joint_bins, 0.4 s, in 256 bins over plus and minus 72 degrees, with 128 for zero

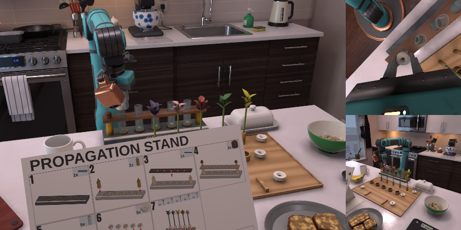R joints -7 -20 109 5 99 31, 414 63 131, -16 7 -98, 40 91 0, 33. Camera 1488 79 582, -90 14 -42, 15 99 -1

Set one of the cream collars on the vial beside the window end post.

123 124 131 122 119 132 63
